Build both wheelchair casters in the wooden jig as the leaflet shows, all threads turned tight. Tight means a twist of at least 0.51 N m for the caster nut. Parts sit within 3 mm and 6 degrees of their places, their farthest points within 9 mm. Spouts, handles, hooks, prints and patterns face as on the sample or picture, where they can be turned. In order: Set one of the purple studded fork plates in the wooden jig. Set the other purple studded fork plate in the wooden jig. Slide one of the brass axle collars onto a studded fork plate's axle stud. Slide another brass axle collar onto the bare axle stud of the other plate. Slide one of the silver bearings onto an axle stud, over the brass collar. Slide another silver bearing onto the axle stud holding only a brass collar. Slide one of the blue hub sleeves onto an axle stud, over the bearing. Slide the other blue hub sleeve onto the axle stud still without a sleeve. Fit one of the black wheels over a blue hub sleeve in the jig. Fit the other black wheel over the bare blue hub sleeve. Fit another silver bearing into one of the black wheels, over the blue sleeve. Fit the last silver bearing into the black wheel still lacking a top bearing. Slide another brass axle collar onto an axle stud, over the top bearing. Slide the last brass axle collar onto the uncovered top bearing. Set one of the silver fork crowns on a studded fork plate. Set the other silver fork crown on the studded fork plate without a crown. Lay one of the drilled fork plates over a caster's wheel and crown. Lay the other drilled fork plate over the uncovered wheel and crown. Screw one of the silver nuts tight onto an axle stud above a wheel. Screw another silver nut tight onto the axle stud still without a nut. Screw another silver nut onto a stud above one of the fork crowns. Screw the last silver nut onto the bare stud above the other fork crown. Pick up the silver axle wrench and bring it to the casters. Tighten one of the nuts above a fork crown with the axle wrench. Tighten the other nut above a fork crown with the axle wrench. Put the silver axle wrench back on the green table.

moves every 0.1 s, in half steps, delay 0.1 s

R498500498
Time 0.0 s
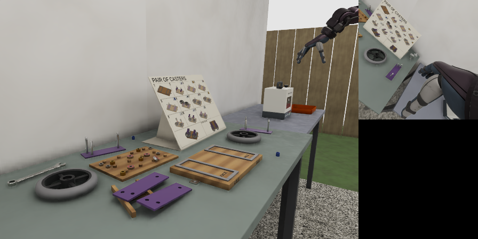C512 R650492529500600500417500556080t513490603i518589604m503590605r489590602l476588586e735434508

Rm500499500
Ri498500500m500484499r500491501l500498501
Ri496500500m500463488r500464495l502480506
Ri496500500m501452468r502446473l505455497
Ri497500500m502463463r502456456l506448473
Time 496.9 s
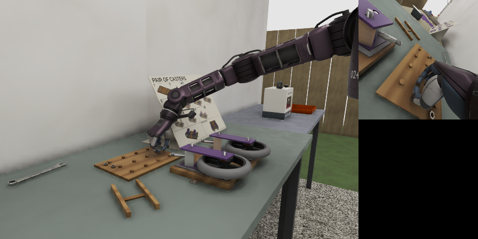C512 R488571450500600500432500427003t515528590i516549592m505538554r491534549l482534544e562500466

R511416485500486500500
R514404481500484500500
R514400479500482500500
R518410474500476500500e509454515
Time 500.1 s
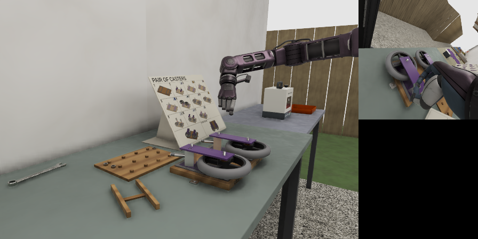C512 R551543470500600500483500401003t515527590i515548592m505538554r492535548l482534544e617486496

hold
hold
hold
hold
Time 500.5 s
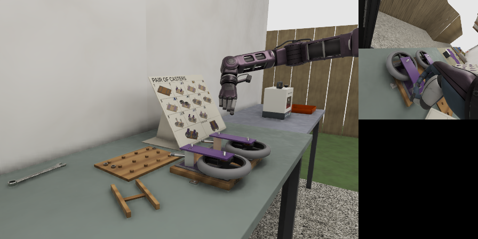C512 R552543470500600500483500401003t515527590i515548592m505538554r492535548l482534544e617486496

R502508498e500510500
R502524498e500526500
R502542498e500540500
R500552498e500548500
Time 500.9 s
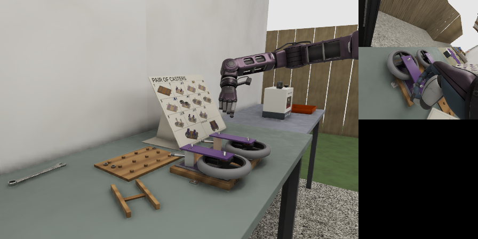C512 R552546470500600500483500401003t515527590i515548592m505538554r492535548l482534544e617488496

R500550498e500548500
R502546498e500548500
R502536498e502540502
R502522498e502532502
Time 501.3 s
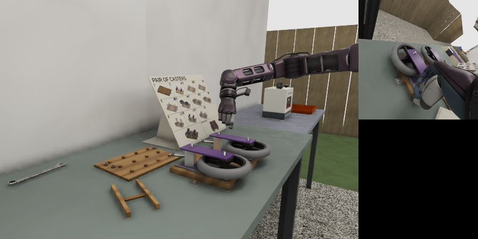C512 R552558470500600500483500401003t515527590i515548592m505538554r492535548l482534544e617500496

hold
hold
hold
hold
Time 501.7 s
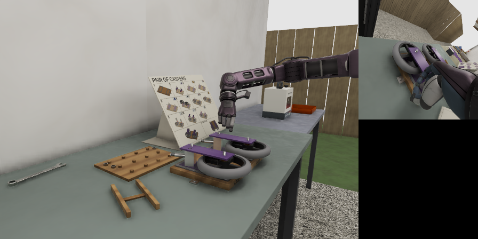C512 R552559470500600500483500401003t515527590i515548592m505538554r492535548l482534544e617502496

hold
R503498490500494500500
R506494481500486500500
R511490467500474500500
R514484453500462500500e477480490
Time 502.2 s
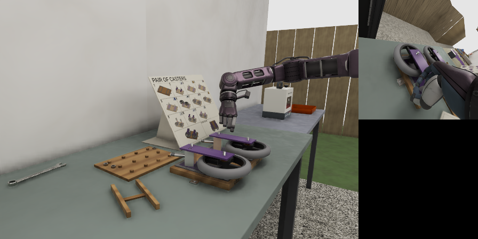C512 R553558468500600500490500401003t515527590i515548592m505538554r492535548l482534544e617502496

R515482444500454500500e469464485
R519480440502450500500e464458481
R521478438500448500500
R520480436500446500500
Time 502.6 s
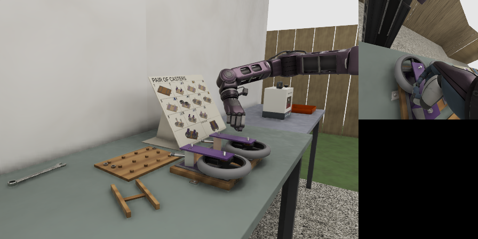C512 R556554455499600500528500404003t515527590i515548592m505538554r492535548l482534544e609495492

R519480438500448500500
R517480442500452500500
R515482448500458498500e458428460
R512486459500466498500e467442465
